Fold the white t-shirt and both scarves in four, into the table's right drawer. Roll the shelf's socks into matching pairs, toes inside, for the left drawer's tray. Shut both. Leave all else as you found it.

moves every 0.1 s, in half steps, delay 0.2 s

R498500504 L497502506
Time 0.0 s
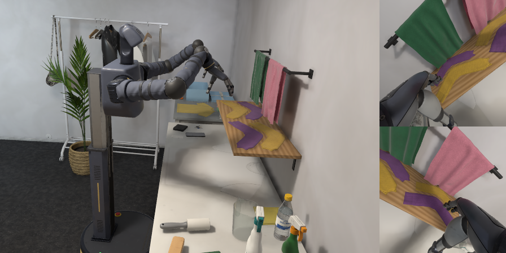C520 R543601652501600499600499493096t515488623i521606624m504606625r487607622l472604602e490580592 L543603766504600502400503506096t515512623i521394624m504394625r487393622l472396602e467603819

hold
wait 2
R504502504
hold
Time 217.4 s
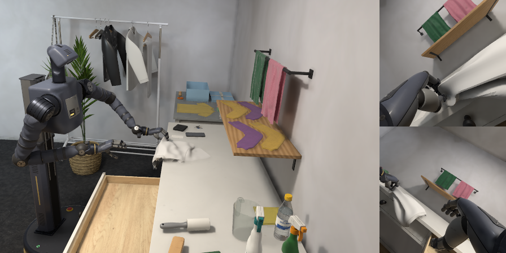C520 R408709686576561524558420519070t515504625i521589625m503589625r487590622l473592608e285706645 L470727782572570500430572500000t516453621i521439627m505443625r487450622l472447609e364668821

Re504502442
Re506502438
Re508500435
Re513500429
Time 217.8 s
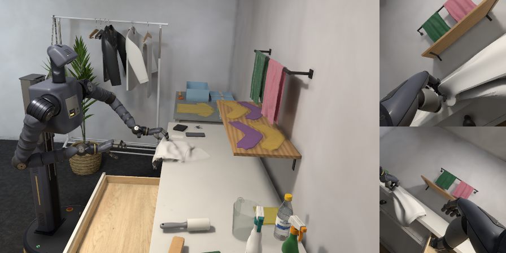C520 R408709686576561524558420519070t515504625i521589625m503589625r487590622l473592608e288707639 L470727782572570500430572500000t516453621i521439627m505443625r487450622l472447609e364668821

Re520500422
Re527498412
R512506517i500501500m501501500e532500439
R530512543502500498500e529508495
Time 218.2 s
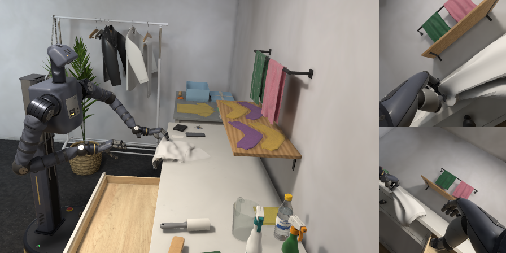C520 R408709686576561524558420519070t515504625i521589625m503589625r487590622l473592608e294709627 L470727782572570500430572500000t516453621i521439627m505443625r487450622l472447609e364668821

R542520562502500496500t500499500r500501500e529512529
R546524569500500496500m500501500e540512524
R548528567500500496500i500501500l500501500e554512507
R548532561e560510500
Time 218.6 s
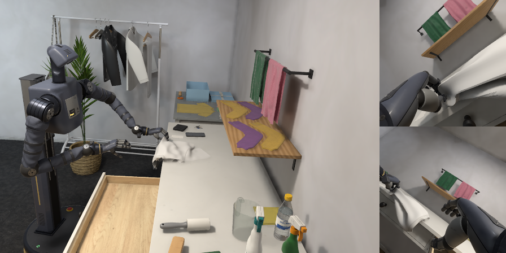C520 R416712697577558524556419518072t515504625i521590625m504590625r487591622l473592608e305712633 L470727782572570500430572500000t516453621i521439627m505443625r487450622l472447609e364668821

R551534559502500496500t500499500m500501500r501501500e556506507
R551536559e551504513
R551538557500500496500t500499500i500501500r500501500l500502499
R551542555500500496500r500501500
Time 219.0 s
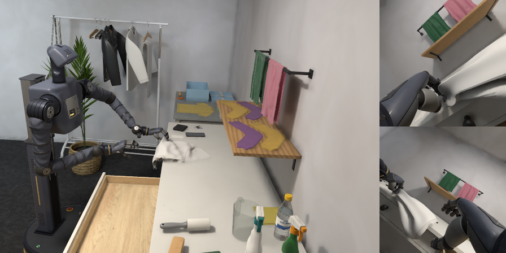C520 R426718710579556525553417517073t515503625i521591625m504591625r488591622l473592608e319714641 L470727782572570500430572500000t516453621i521439627m505443625r487450622l472447609e364668821

R542534540
R520518520502500500500
Rl499503499
R498504502500500500500
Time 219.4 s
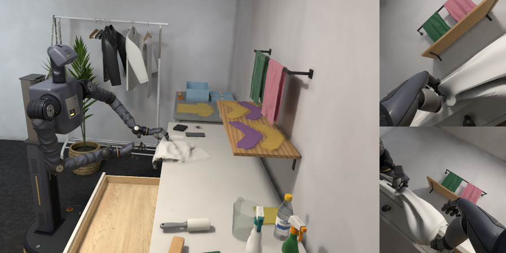C520 R435724718580554525551416516074t515502625i521592625m504591625r488592622l474591609e331714646 L471727782572570500430572500000t516453621i521439627m505443625r487450622l472447609e364668821

hold
R502506502
hold
hold
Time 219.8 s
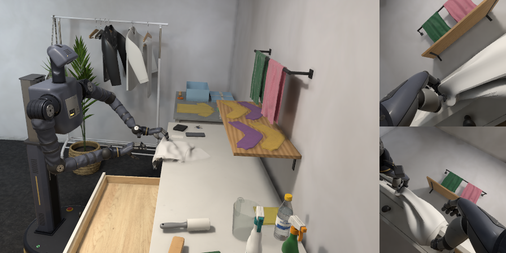C520 R435724718580554525551416516074t515502625i521592625m504591625r488592622l473593608e331714646 L470727782572570500430572500000t516453621i521439627m505443625r487450622l472447609e364668821

R502504500 L502504502
R502504498 L506506497500502500500 B500500502
R502504498500502500500 L506506497 B500500505
R502504498 L506506497 B500500508
R502504496500502500500 L507506495 B500500511
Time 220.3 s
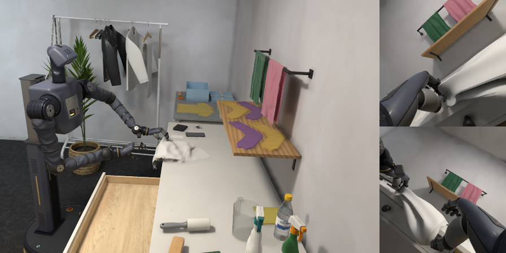C520 R435724718580554525551416516074t515502625i521592625m504591625r488592622l473593608e331714646 L471727781571570500430571501000t516453621i521439627m505443625r487450622l472447609e364668821

R503504490500502500500 L509506491500502500500 B500500513
R503504486500504500500 L512504485500504500500 B500500516
R506504482500506500500 L516504479500506498500 B500500518
R506504480500506500500 L519506474500506498500 B500500519
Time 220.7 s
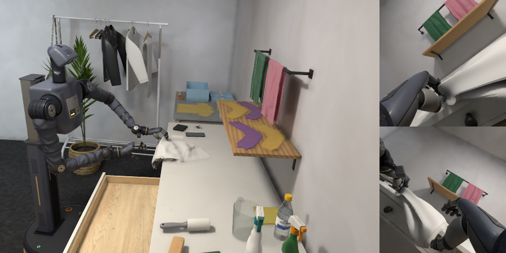C520 R434724720580554527551416517074t515502625i521592625m504591625r488592622l473593608e332714645 L469727784571570502430571499000t516453621i521439627m505443625r487450622l472447609e360669821

R506504476500506500500 L521506470498506500500 B500500520
R507504473500508500500 L523504466498508500500 B500500521
R507504471500508500500 L526504462500508500500 B500500523
R507502469500508500500 L526506460500508498500 B500500523
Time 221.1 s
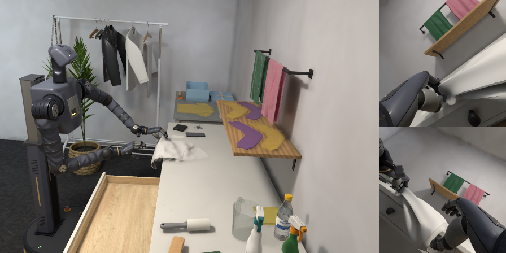C520 R434724721579554528551416518074t515502625i521592625m504591625r488592622l473593608e334714645 L468727787571570502430571498000t516453621i521439627m505443625r487450622l472447609e356673821

R507504469498510500500 L526508458500508498500 B500500524
R507504467498510500500 L528504459500508498500e532514479 B500500524
R507504467500508500500 L528506457500510500500 B500500523
R509504465500508500500 L530504457500510500500 B500500522
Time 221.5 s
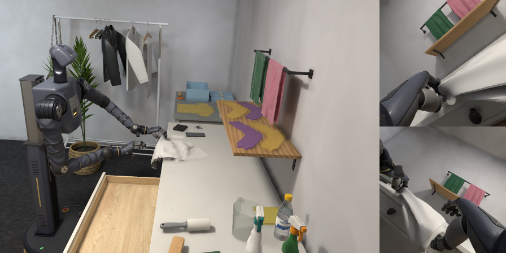C520 R434724723579554528551416518074t515502625i521592625m504591625r488592622l473593608e336714644 L467727788572570503430572497000t516453621i521439627m505443625r487450622l472447609e351676820

R509504465500510500500 L530506457500510500500 B500500521
R507504467500510500500 L528506459498508500500 B500500521
R505504468500508500500 L526506460500508498500 B500500519
R507502471500508500500 L526504462500508498500 B500500517
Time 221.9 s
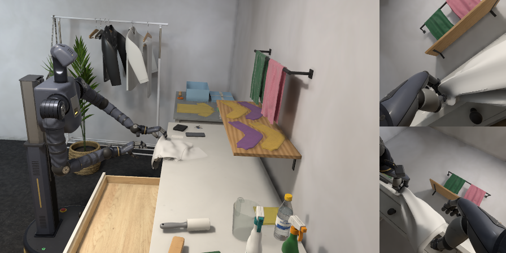C520 R434724722579554528551416518074t515502625i521592625m504591625r488592622l473593608e338714642 L467727788571570503430571498000t516453621i521439627m505443625r487450622l472447609e349679819

R507502473500508500500 L526506464500508500500 B500500514
R506504475500508500500 L523506468500506500500e534506481 B500500512
R506504478500506500500 L519506472498506498500e532504483 B500500510
R504504482500506500500 L516506477 B500500508
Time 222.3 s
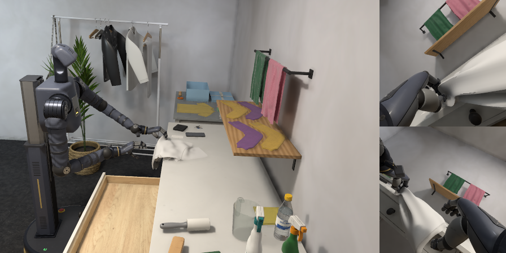C520 R434724721580554528551416518074t515502625i521592625m504591625r488592622l473593608e338714640 L468727786571570503430571498000t516453621i521439627m505443625r487450622l472447609e348682817

R503504486 L514506483500504500500 B500500505
R503504488500504500500 L511506489500504500500
R503504490 L509506491
R501504494 L509506493500502498500
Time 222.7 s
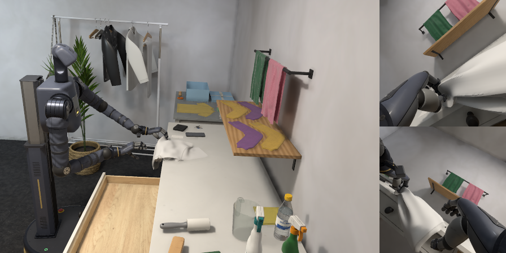C520 R434724720580554527551416517074t515502625i521592625m504591625r488592622l473593608e339714639 L469727784571570502430571499000t516453621i521439627m505443625r487450622l472447609e349682815

R500502498 L506506497
R500502500498502500500 L504506500
hold
hold
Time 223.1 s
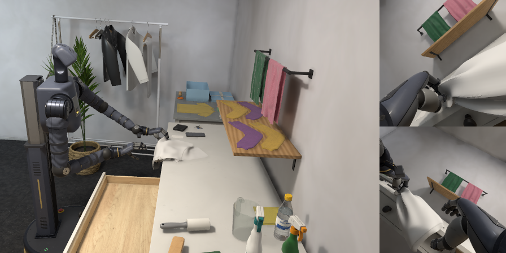C520 R435724718580554526551416516074t515502625i521592625m504591625r488592622l473593608e338714639 L470727782571570501430571500000t516453621i521439627m505443625r487450622l472447609e350683815

R500500504
hold
R500502502
hold
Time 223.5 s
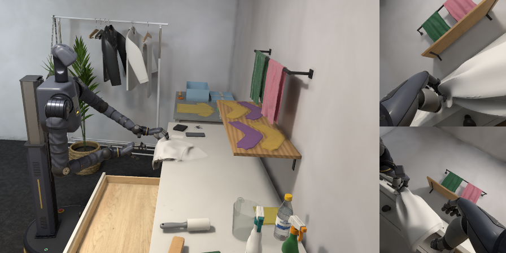C520 R435724718580554525551416517074t515502625i521592625m504591625r488592622l473593608e338714639 L471727782571570501430571500000t516453621i521439627m505443625r487450622l472447609e350683814

Re495510471 L502504504e512506501
R500502502e492520475 Le512510505
Re490526477 Le511514509
Re488530477 Le511514509
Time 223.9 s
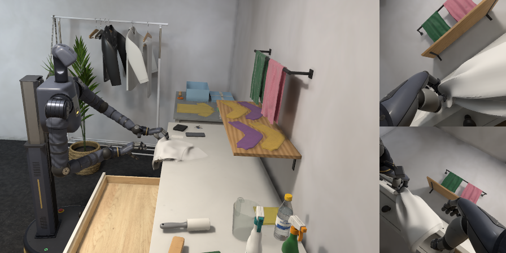C520 R434724718580554525551416517074t515502625i521592625m504591625r488592622l473593608e337716639 L471727782571570501430571500000t516453621i521439627m505443625r487450622l472447609e350684816

Re488534479 L500504502e513516511
Re490538481 Le513516511
Re492540481 Le515516512
Re494540481 Le515516512
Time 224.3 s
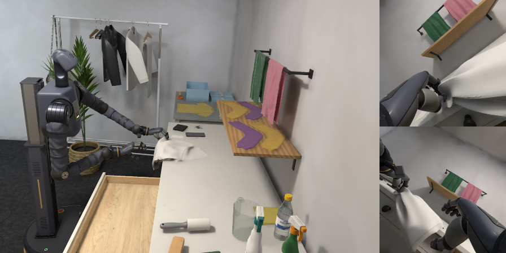C520 R434724718580554525551416517074t515502625i521592625m504591625r488592622l473593608e335724641 L470727782571570501430571500000t516453621i521439627m505443625r487450622l472447609e349688819

Re496540480 Le517516510
Re498538480 Le517516508
Re500534478 Le518516506
R502504502e500530478 Le518512504
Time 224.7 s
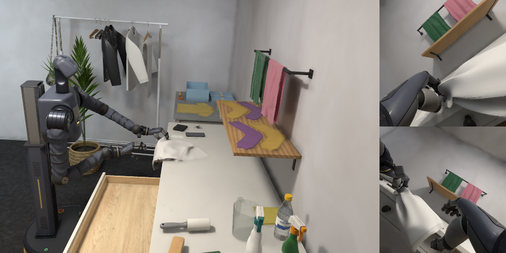C520 R434724718580554525551416517074t515502625i521592625m504591625r488592622l473593608e335733642 L470727782571570501430571500000t516453621i521439627m505443625r487450622l472447609e350691822

Re502524476 L502506502e518510502
Re501518474 Le518508500
R500504502
hold
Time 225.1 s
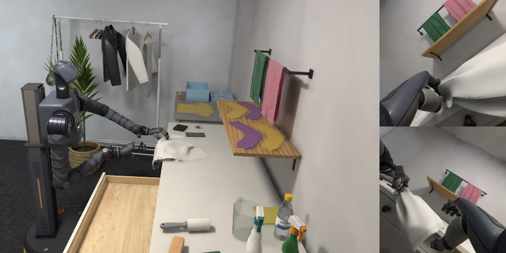C520 R435724718580554525551416517074t515502625i521592625m504591625r488592622l473593608e336738643 L470727782571570501430571500000t516453621i521439627m505443625r487450622l472447609e350694824

hold
hold
hold
Re503502468
Re535500447
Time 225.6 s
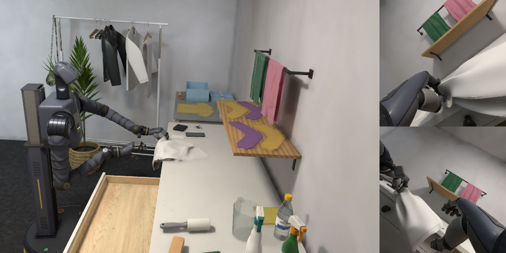C520 R434724718580554525551416517074t515502625i521592625m504591625r488592622l473593608e336739643 L471727782571570501430571500000t516453621i521439627m505443625r487450622l472447609e350694824

Re568494424
R502504502e584484418
Re588476420
Re590468426
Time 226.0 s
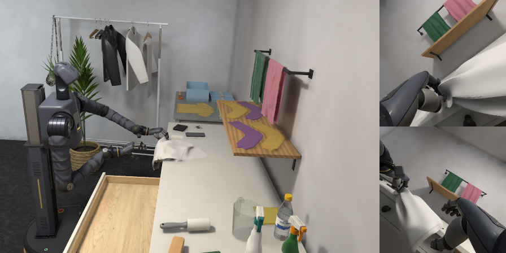C520 R434724718581554525551416517074t515502625i521592625m504591625r488592622l473593608e349738635 L471727782571570501430571500000t516453621i521439627m505443625r487450622l472447609e350694824

Re589462432
Re586458440
Re584452446
Re581446452
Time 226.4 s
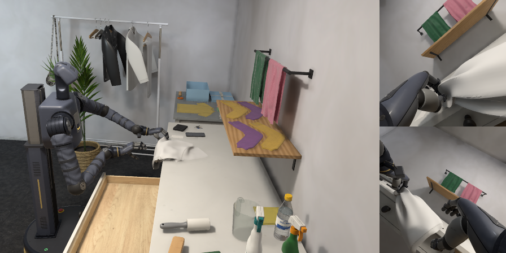C520 R434724718581554525551416516074t515502625i521592625m504591625r488592622l473593608e368732627 L471727782571570501430571500000t516453621i521439627m505443625r487450622l472447609e350694824

Re578442457
Re576438465
Re573434471
Re571432477
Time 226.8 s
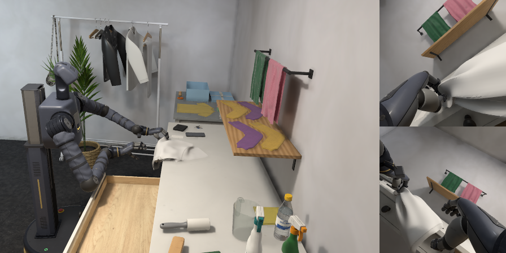C520 R434724718581554525551416516074t515502625i521592625m504591625r488592622l473593608e386721625 L471727782571570501430571500000t516453621i521439627m505443625r487450622l472447609e350694824

Re566430482
Re561428488
R500502504e557426493
Re554424501
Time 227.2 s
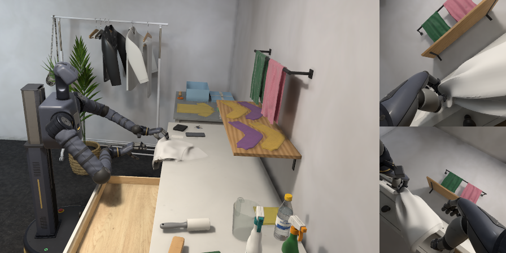C520 R435724718581554525551416516074t515502625i521592625m504591625r488592622l473593608e401708628 L471727782571570501430571500000t516453621i521439627m505443625r487450622l472447609e350694824

Re539438496
hold
hold
hold
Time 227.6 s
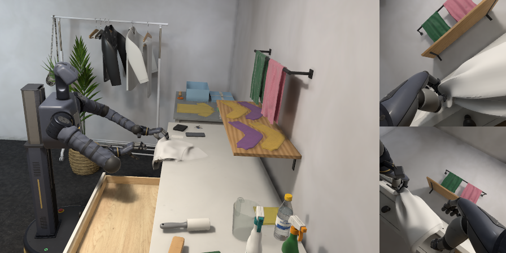C520 R435724718581554525551416516074t515502625i521592625m504591625r488592622l473593608e409697633 L471727782571570501430571500000t516453621i521439627m505443625r487450622l472447609e350694824

hold
hold
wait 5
R507512509500502498500t500497500i500502500m500503500r500503500l500502499
R516520518502504496500t500495500i500505500m500505500r500505500l500504498
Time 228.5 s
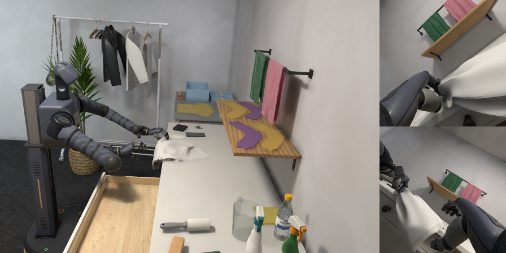C520 R434724718580554525551416517074t515502625i521592625m504591625r488592622l473593608e409697633 L471727782571570501430571500000t516453621i521439627m505443625r487450622l472447609e350694824

R518524522502504496500e499502494
R518524522500504496500t500495500i500505500m500505500r500504500l499505498
R518524520500504496500r500503500l499505498
R518524520500504496500t500495499i500504500m500505500r500505500l499506497
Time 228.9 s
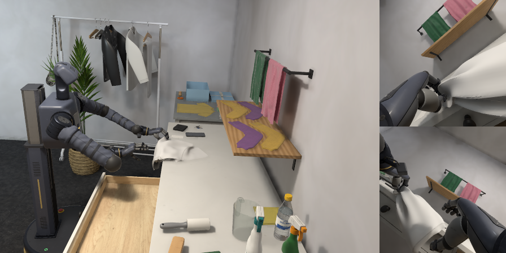C520 R438727721582552523550414514084t515498625i521596625m504596625r488597622l473594607e409699638 L471727782571570501430571500000t516453621i521439627m505443625r487450622l472447609e350694824

R518522520500504496500
R518522522502504496500t500495499i500504499m500505500r500505500l500504498
R518524522502504496500e489516491
R518524522500504496500i500503500m500503500r500503500l499505498e483524488
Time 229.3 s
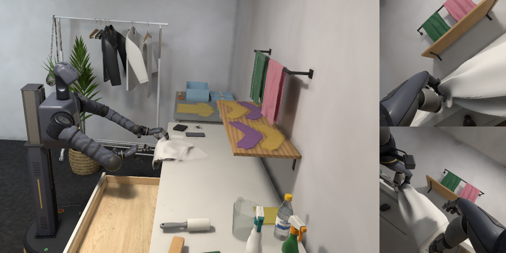C520 R442731725585549521547413512094t515493624i522601625m504601625r488602622l473598605e407702643 L471727782571570501430571500000t516453621i521439627m505443625r487450622l472447609e350694824

R518524520500504496500t500498499i500503499m500503500r500503500l499504498e485520490
R520524518501504494500
R525520516
R531516513500502498500
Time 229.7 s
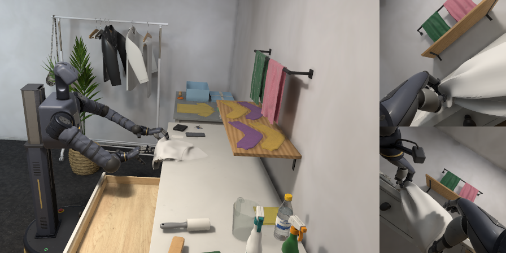C520 R446736729587546519545411510096t515489623i522605624m504605625r487606622l472603603e403707648 L471727782571570501430571500000t516453621i521439627m505443625r487450622l472447609e350694824

R533516511500500498500
R533516509
R529510509500500498500
R527506509
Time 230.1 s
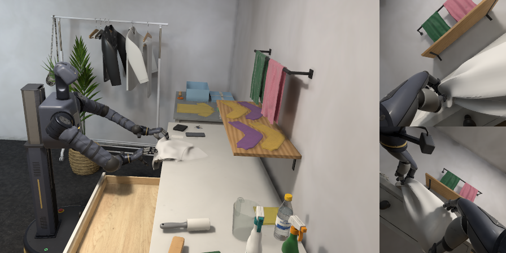C520 R452739731588544518543410509096t515488623i522605624m504606625r487607622l472605602e403708650 L471727782571570501430571500000t516453621i521439627m505443625r487450622l472447609e350694824

R527504507
R528502505e514486477
R527504507e514484479
R527504507
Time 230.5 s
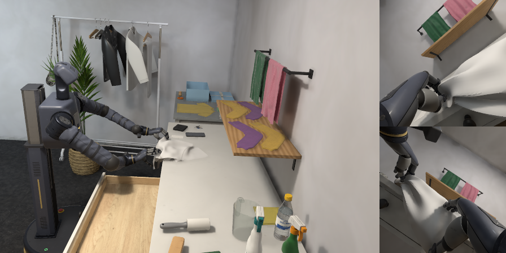C520 R458739732588543518542410509096t515488623i522605624m504606625r487607622l472605602e403707652 L470727782571570501430571500000t516453621i521439627m505443625r487450622l472447609e350694824

R516504506
hold
R502504502i499500500
hold
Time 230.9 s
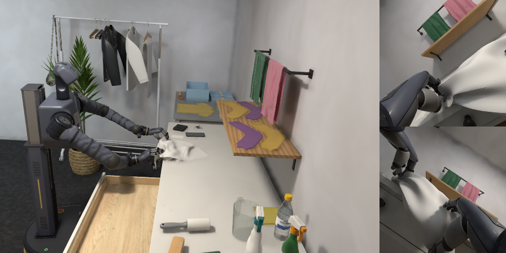C520 R463739732588543518542410509096t515488623i522606624m504607625r487607622l472605602e404706653 L471727782571570501430571500000t516453621i521439627m505443625r487450622l472447609e350694824

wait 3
R504506502i500499500
Ri500497501
Ri500496501
Ri500495502
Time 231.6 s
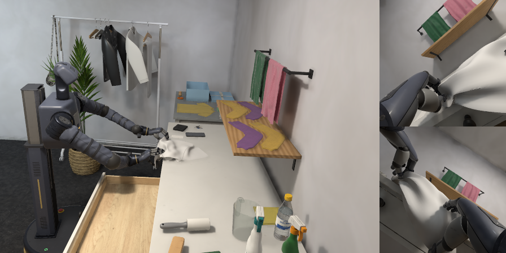C520 R463740732588543518542410509096t515488623i521605624m504607625r487607622l472605602e404706653 L471727782571570501430571500000t516453621i521439627m505443625r487450622l472447609e350694824

Ri500494502
Ri500494502
Ri500494501
Ri500494501
hold
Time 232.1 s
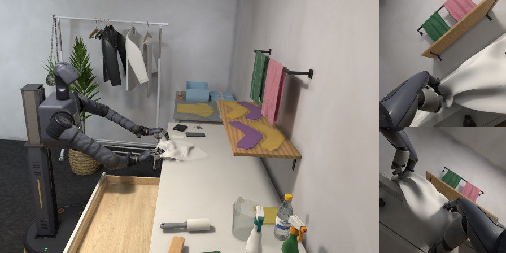C520 R463739732588543518542410509096t515488623i521601626m504606625r487607622l472605602e404706653 L471727782571570501430571500000t516453621i521439627m505443625r487450622l472447609e350694824

hold
Ri500496501
Ri500495501
hold
Ri499494501
hold
Ri499494501
Ri500494502
hold
Ri500494501
hold
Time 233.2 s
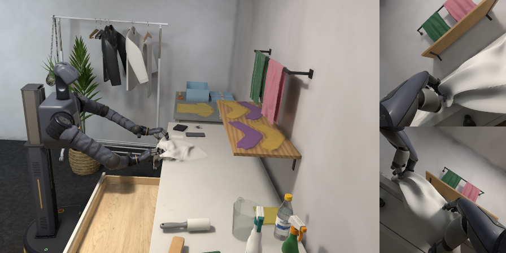C520 R463739732588543518542410509096t515488623i520597626m504606625r487607622l472605602e404706653 L470727782571570501430571500000t516453621i521439627m505443625r487450622l472447609e350694824

Ri500496500
Ri500497500
Ri500497501
hold
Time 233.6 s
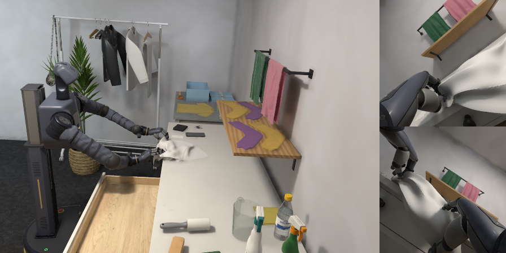C520 R463739732588543518542410509096t515488623i521597626m504606625r487607622l472605602e404706653 L470727782571570501430571500000t516453621i521439627m505443625r487450622l472447609e350694824

Ri500496501
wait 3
Ri500497501
hold
hold
Ri500497500
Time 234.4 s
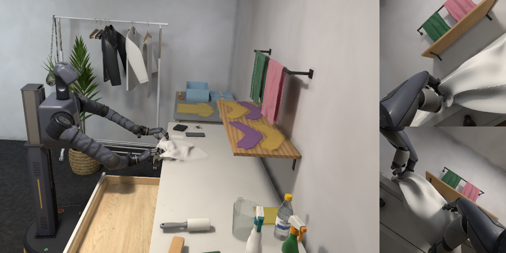C520 R463739732588543518542410509096t515488623i521597627m504606625r487607622l472605602e404706653 L470727782571570501430571500000t516453621i521439627m505443625r487450622l472447609e350694824

Ri500498500
Ri500499500
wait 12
R502502502t500502501i499495501m500497500r500497500l500498501
Rt500505502i500497501m500496500r500496500l501497502
R504500502500500502500i500502500m500495500r500495500
